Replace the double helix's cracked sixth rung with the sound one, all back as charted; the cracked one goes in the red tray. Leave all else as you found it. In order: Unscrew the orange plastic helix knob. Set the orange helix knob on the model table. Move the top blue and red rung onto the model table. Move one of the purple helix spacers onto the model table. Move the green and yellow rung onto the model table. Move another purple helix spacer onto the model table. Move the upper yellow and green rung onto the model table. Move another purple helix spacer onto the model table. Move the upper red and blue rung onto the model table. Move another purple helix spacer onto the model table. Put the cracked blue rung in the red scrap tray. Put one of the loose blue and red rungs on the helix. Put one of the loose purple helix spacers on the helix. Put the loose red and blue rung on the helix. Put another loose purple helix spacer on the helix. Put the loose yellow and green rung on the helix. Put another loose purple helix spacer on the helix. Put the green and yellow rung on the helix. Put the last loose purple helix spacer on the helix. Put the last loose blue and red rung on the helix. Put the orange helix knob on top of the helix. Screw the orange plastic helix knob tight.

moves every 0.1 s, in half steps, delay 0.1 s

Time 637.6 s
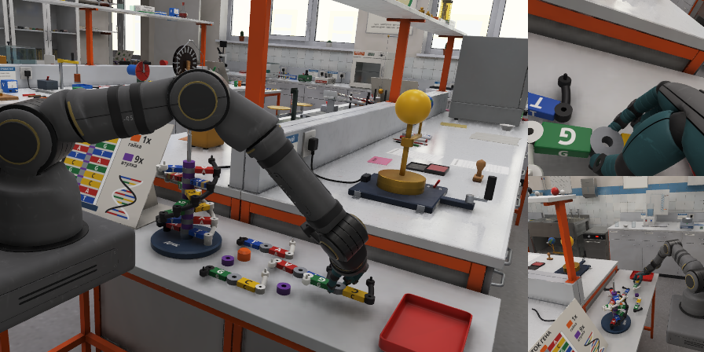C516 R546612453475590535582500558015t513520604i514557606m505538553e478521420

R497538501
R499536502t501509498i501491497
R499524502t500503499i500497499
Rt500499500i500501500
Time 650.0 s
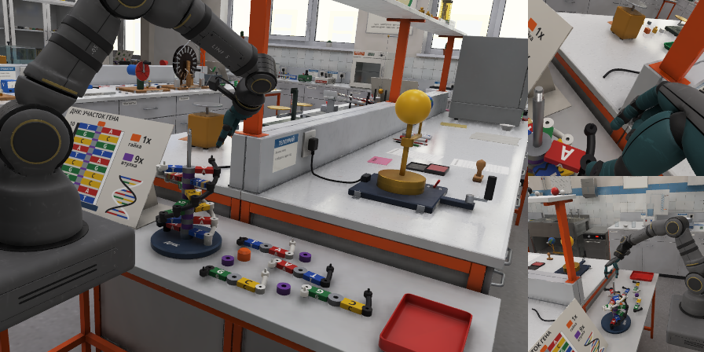C516 R475553510459591502504500600025t512513604i513565605m505537562e442481436

R422448503499478502500
R452468500
hold
hold
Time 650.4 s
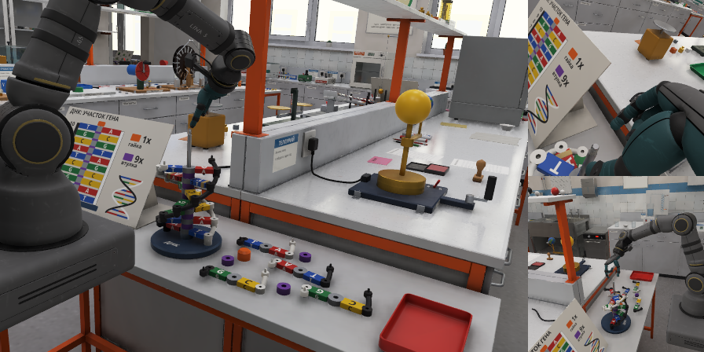C516 R461543510459591496491500600025t512513604i513565605m505537562e434477433

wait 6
R502500501
hold
hold
R502522501
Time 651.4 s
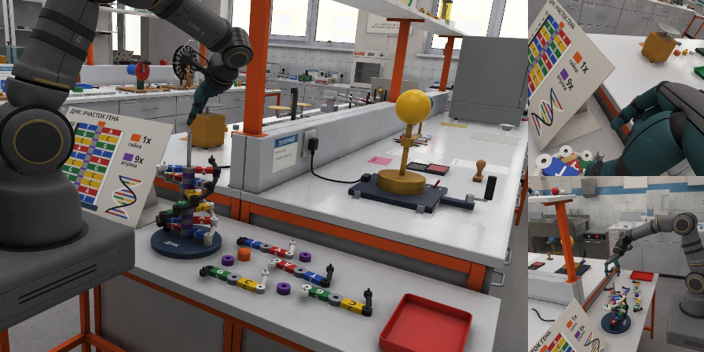C516 R460543510458591496490500599025t512513604i513565605m505537562e434477433

R504548500
R504580500
R503602499
R500614500
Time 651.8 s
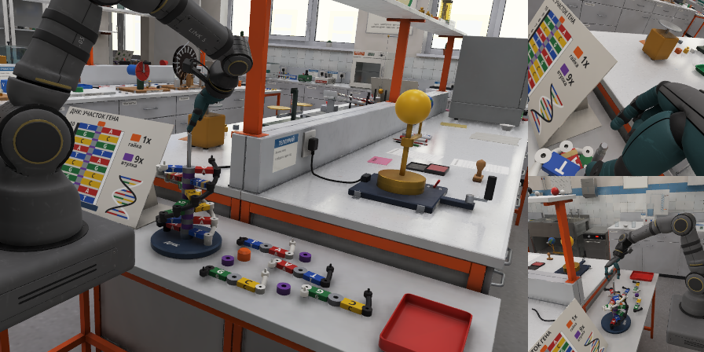C516 R460548510458591496490500599025t512513604i513565605m505537562e435478434

R500616500
R500598500
R501574498t500503500i500498500
R501544498t500505500i500495500
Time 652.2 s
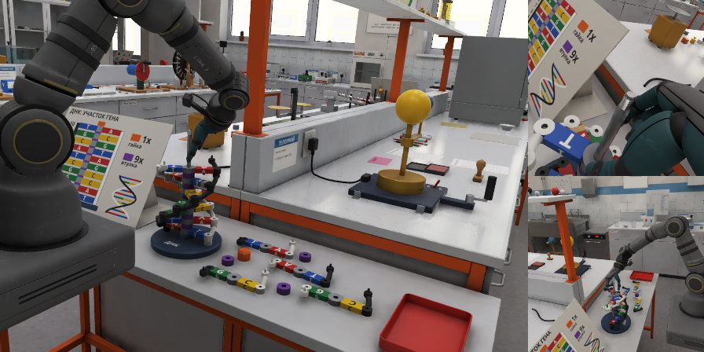C516 R460566511458591495490500599025t512513604i513565605m505537562e442482438

R501524498
Rt500505500i500496500
Rt500504500i500496500
Rt500504500
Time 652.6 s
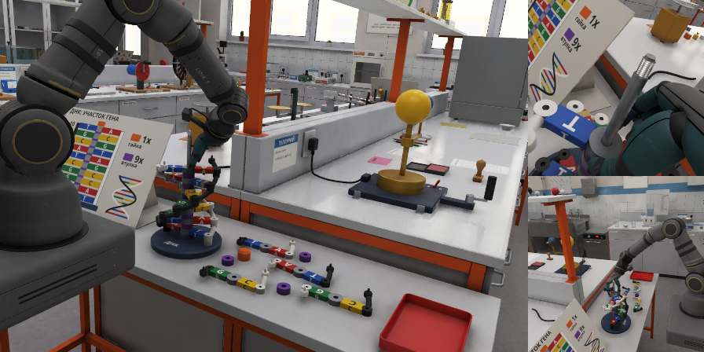C516 R460572510458591496490500599019t513517604i513561605m505537562e444484440

R500498500t500501500i500499500
R500484500t501505499i501495499m500500498
R500466500t501508498i501492498m500500497
R500438500
R500412500t501509498i501491498m500500497
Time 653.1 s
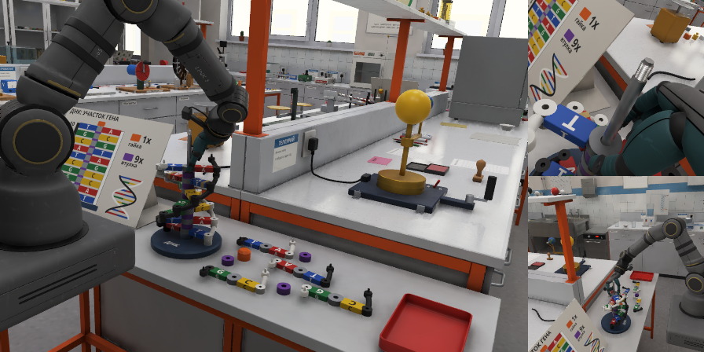C516 R460570510458591496490500599016t513519604i513560605m505537561e443483439

R500392500m500500497
R500382500t500507499i500493499
R500378500t501508499i501492499m500500497
R501380498t501509498i501490498
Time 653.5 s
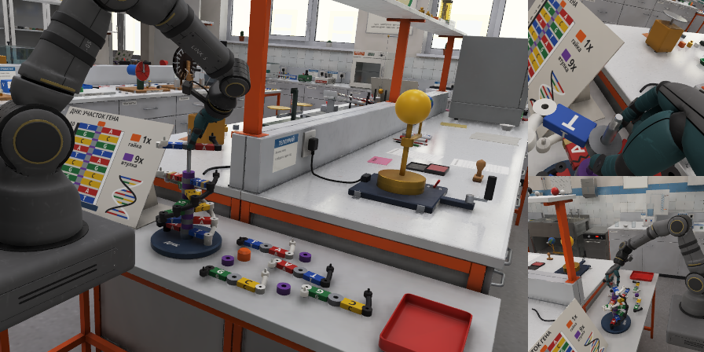C516 R461555510458591496490500600016t513520604i513559605m505537557e437479436

R508394492t501511498i502489498m500500498
R520416480500502500500t501512497i501488497m500500498
R542458460502504501500t501513497m500500498
R564502439502506501500i501488497m500501498
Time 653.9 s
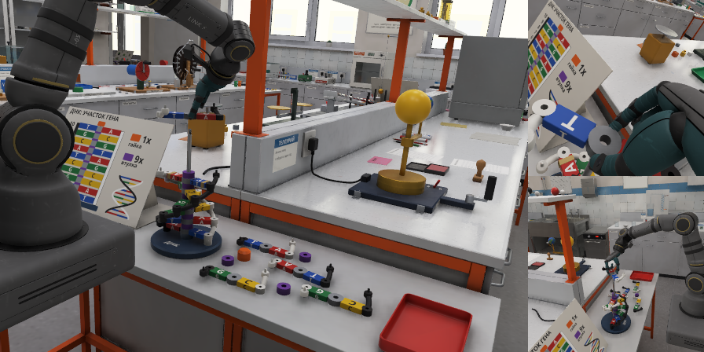C516 R461538509458591496490500600015t513520604i513559605m505537555e433477432

R587546423499508502500
R600578413499508502500t501510498i502489498
R606598409499508502500t500506499i501493499
R607608407500508500500i501494499m500500501
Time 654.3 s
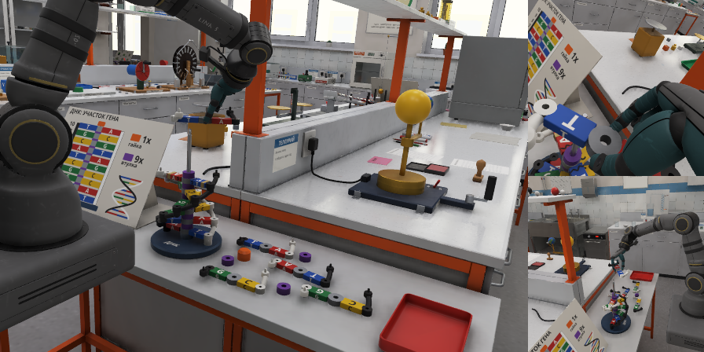C516 R473542499458591498494500600015t513520604i512559605m505538553e436478431

R607610407500508500500t500508498i501492498
R607612407498510499500t500509498i501491498
R605614407498512499500t501510498i502490498m500500499
R601614405499518497500t501512497i502489497
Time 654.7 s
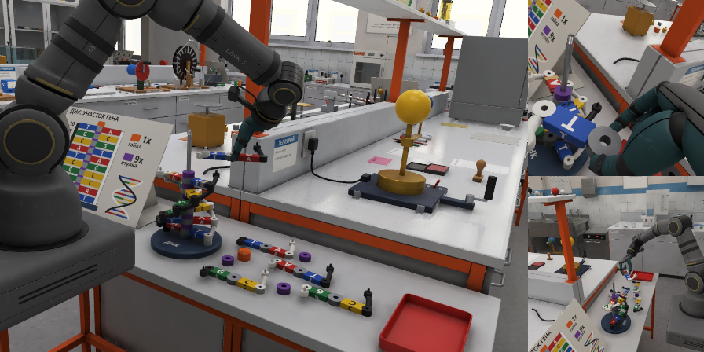C516 R490559485457590500498500600016t512520604i513559605m505538554e448484431

R598616401501522498500t502513497i502488497
R597616401501528498500t501513497
R595616400500532500500
R592616396498538499500
